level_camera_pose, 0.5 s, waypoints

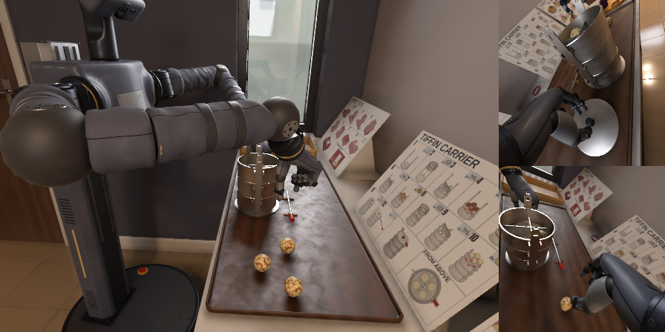R 100 292 550, -9 99 11, 73 -1 68, 27, tips 14 18 124, 15 76 126, 6 44 74, -10 40 66, -22 39 59. L 37 402 907, 0 100 0, -62 0 79, 30, tips 15 -25 124, 24 -69 125, 6 -69 126, -10 -40 66, -21 -39 59. Base. Camera 454, 1 39 92, 100 -3 0
R525573388491599511573499568027t500500500i500500500m500500500r500500500l500500500 L509601477500600500438500579030t500500500i500500500m500500500r500500500l500500500 B500500500

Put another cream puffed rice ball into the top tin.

R526597382491599511573499568027m500500499r500500499 L509600477500600500438500578030l500500499
